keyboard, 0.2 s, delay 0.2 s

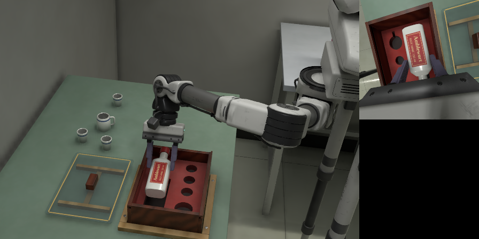R -12 886 1040, -5 91 -41, -99 1 15, 55. Base. Camera 993, 3 57 82, 100 -5 0

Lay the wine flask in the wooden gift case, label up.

> a1 f13 s1 x9
